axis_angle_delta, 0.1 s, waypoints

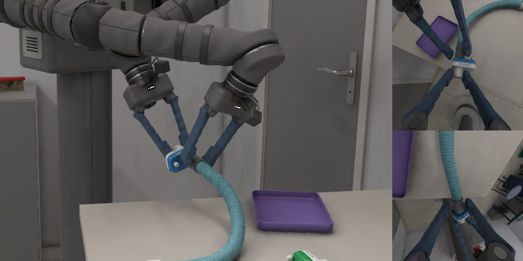R 571 -74 909, -42 -23 -88, -6 -96 28, 41. L 499 -71 911, 55 15 -82, -18 -94 -29, 24. Camera 1526 -897 1240, -74 63 -21, 65 76 2

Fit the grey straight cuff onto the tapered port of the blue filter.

right position: 1.4 0.1 3.0; rotation: 0.98 -0.15 -0.08 6.8
left position: 0.0 0.1 -0.1; rotation: -0.22 -0.94 -0.24 0.1; gripper: 0.0
